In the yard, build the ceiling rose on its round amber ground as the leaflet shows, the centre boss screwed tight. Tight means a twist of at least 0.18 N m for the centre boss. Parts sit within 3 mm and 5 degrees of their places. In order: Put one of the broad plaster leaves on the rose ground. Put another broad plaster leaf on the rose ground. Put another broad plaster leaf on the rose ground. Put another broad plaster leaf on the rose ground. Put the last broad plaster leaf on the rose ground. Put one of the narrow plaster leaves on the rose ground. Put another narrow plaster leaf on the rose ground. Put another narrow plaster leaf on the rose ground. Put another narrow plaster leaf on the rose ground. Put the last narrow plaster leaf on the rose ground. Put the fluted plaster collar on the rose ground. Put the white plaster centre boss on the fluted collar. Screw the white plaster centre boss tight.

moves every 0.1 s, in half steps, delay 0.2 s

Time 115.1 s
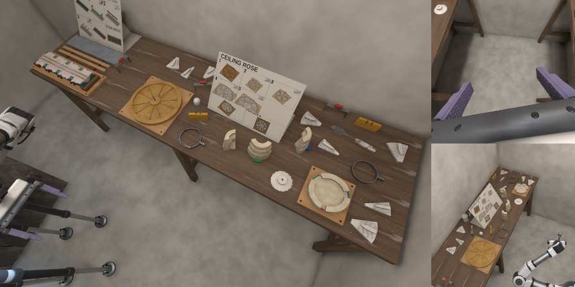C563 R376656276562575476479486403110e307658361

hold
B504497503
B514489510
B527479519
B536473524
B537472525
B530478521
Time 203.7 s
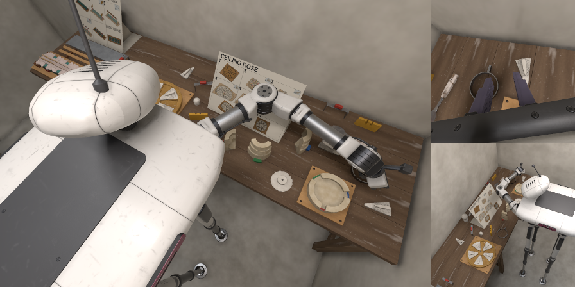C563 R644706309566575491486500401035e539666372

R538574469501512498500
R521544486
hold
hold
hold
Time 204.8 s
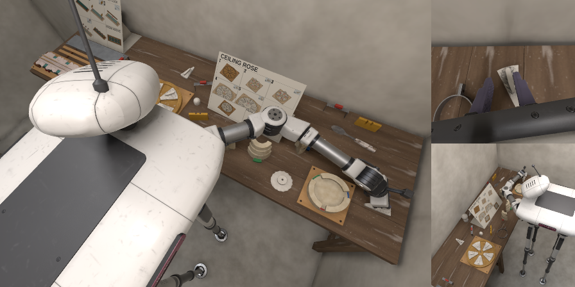C563 R656728298565575484477500403035e544677359

R512536492498494499500
R505528497
R503514500
hold
hold
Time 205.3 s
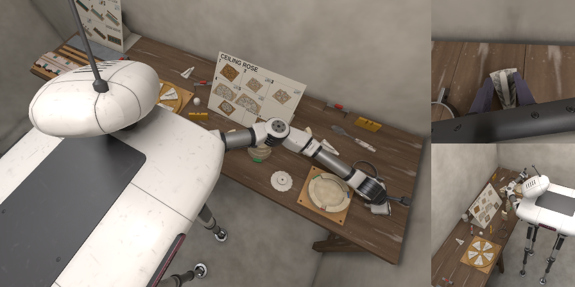C563 R659737296566574487481499402035e546682353

R500500500500500500465
hold
hold
hold
hold
hold
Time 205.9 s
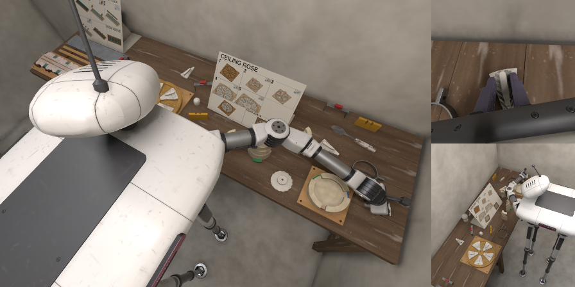C563 R659737296566574486481499402012e546682353

hold
hold
R500462500502500501500
R499420502502498501500
R492386517501492498500
R480380535500486500500
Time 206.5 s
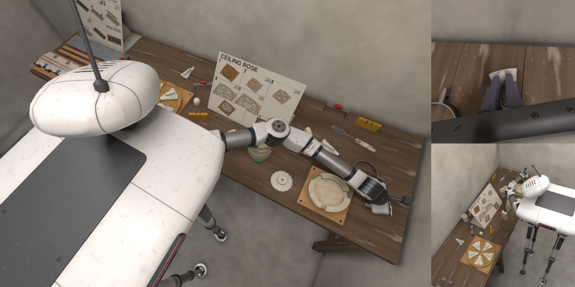C563 R659729296566574487481500402011e546678354

R467384558500482500500
R455390572500480500500
R451396584502478501500
R449398587502476501500
R446402587500476500500
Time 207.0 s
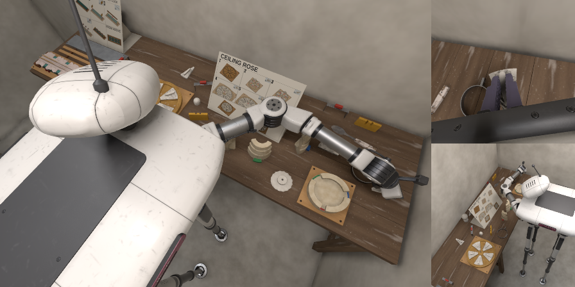C563 R650700310567574498496500400011e540662369

R440406588499476502500
R429416592500474503500
R418428593502472501500
R408440593500472500500
R402448591500472500500
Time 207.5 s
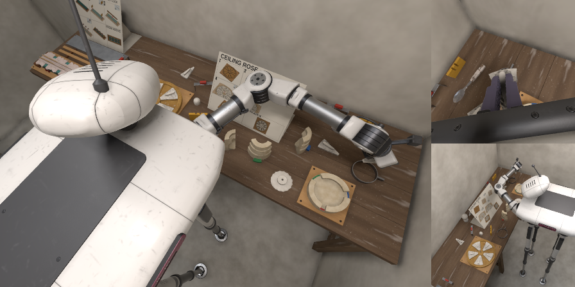C563 R630676335566574514521501402011e527647385

R395456590499470502500
R391464589500470503500
R389470588500470503500
R387474587502468501500
R383478586500468500500
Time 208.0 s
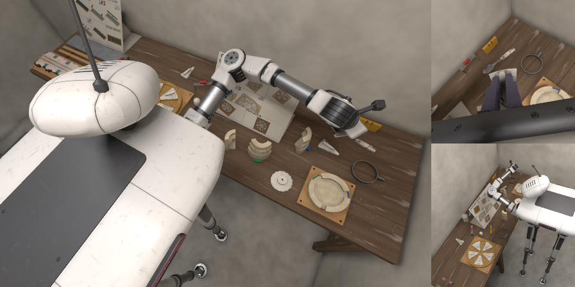C563 R605666355561574529542500409011e506639401

R381482585499468502500
R381484585499466502500
R380486583500466503500
R377490581502466501500
R377492581500466500500e393508522
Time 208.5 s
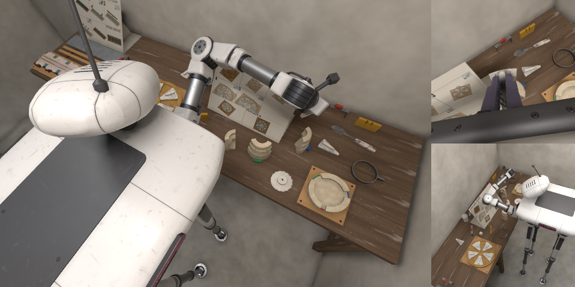C563 R575661377551574544566500425011e480635410

R376494578500466500500
R376496578499466502500
R375496577499466502500e377504497
R374498578499466502500e365492480
R372500577502466501500
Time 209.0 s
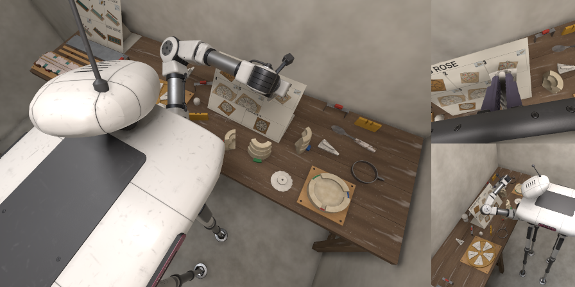C563 R543660396536574557585500447011e451637414

R372500574500466500500e364500458
R373502573500466500500e370500448
R373504573499466502500e380512445
R374506571500466500500e384508433
R373508570500466500500e391508426
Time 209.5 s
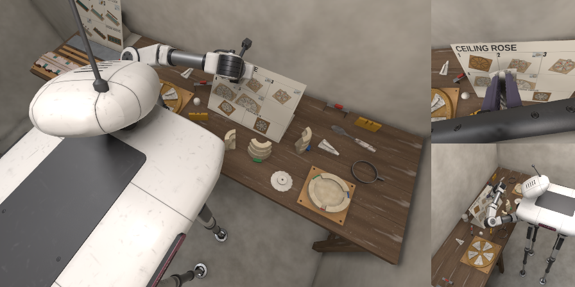C563 R507660417515574565597500477011e417638403

R372508567502468501500e404518428
R374510566500468500500e413516423
R374514566500468500500e422506415
R371518563500468500500e433514421
R370522560500470500500
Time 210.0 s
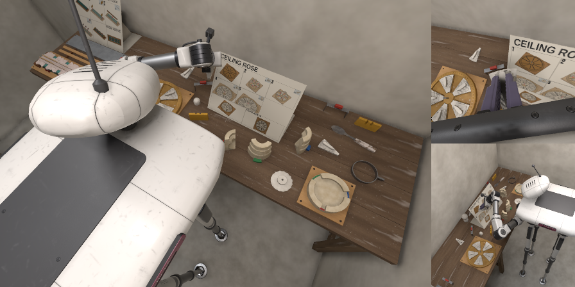C563 R474663434496574567600500506011e392641383

R373524560500470500500
R373530557502472501500
R374534553502472501500
R375542548500472500500
R377550545500472500500
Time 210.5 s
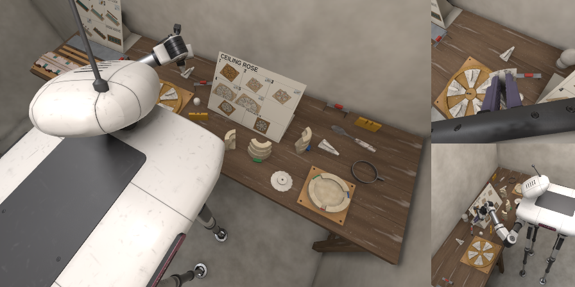C563 R444670447481574565596500529011e379650367

R378562538502474501500
R382572529502474501500
R390582520500476500500
R399592511500478500500
R403600507500478500500
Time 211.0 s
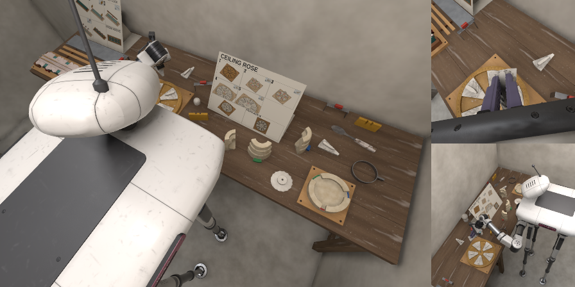C563 R413687456466574558586500550011e373661357

R407604505500478500500
R409608505500480500500
R418608504500482500500
R441596504502488501500
R465576503502494501500
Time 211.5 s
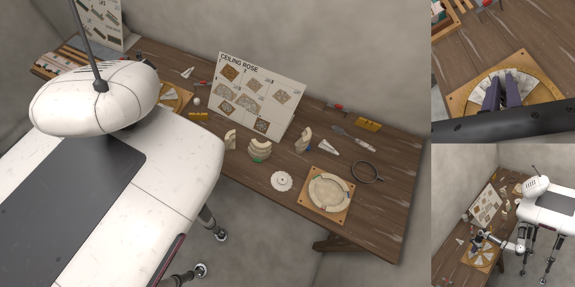C563 R388713457456574551576500566011e371675349

R486542502
R497516500500498500500
hold
hold
R502502504
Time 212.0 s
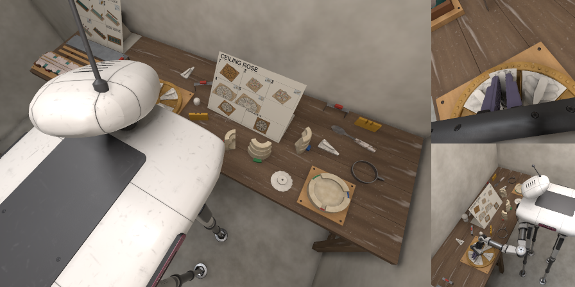C563 R384724457454574549573500568011e371681347

R504506508
R504510508
R505512507500500497500
R503512505
R503514502
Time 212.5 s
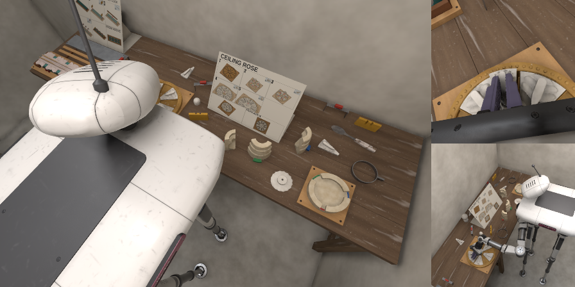C563 R384726459454574549573500568011e372682349

R500516500
R500516500
R498514499
R500512500
hold
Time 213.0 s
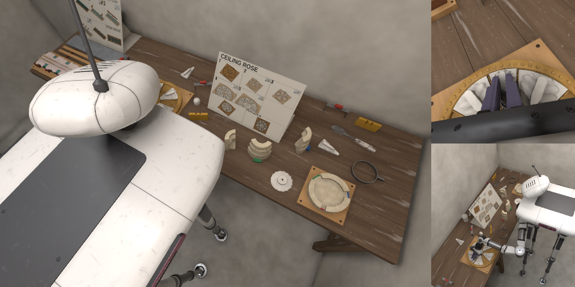C563 R384729459455574549573500568011e372684349

R500504500
hold
hold
R500504500497500500517
hold
hold
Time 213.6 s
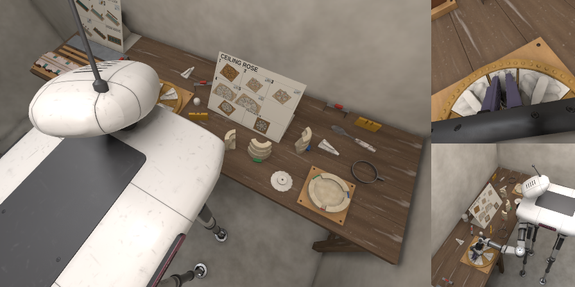C563 R384730459454574549573500568011e372685349

hold
R500500500500500500500
hold
R502484501
R500460503e498474506
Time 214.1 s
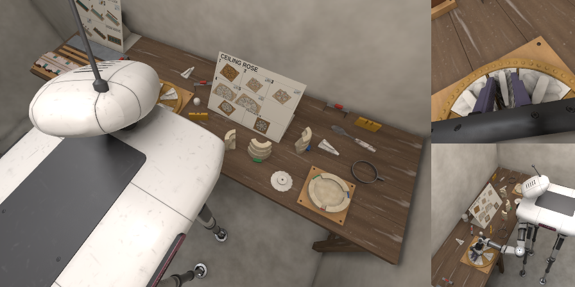C563 R385730459454574549573500568028e372685349

R510440510498500499500e499458520
R524432522497498498500e504458537
R545444531492494494506
R566466532487490490500
R583486530486488486500
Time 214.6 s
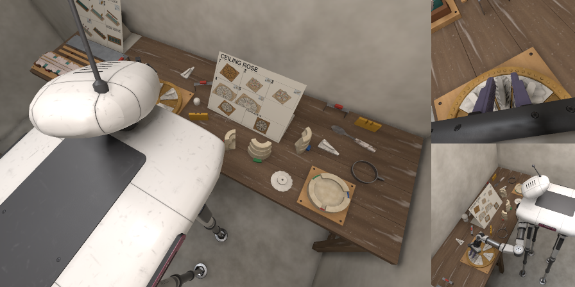C563 R389717463455576547572500569028e373676356

R593496528484486485500
R584500523487488487500
R568500518490492490500
R543500511495496493500
R521500506
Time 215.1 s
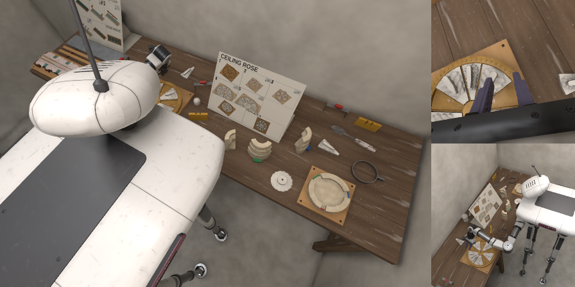C563 R410716470461586533565501576034e382675377

hold
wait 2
R500496500
R500486500e500484500
R500472500e500472500
R498470499e500470500
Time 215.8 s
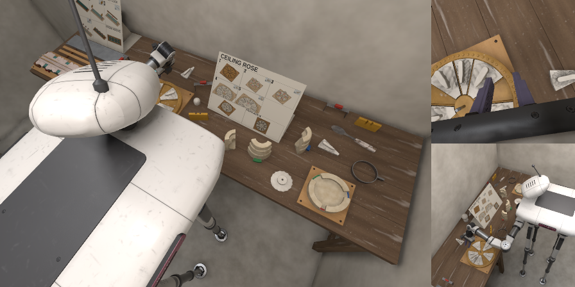C563 R413715471462587532564500577034e383674379

R498484499e500482500
R500496500
hold
hold
hold
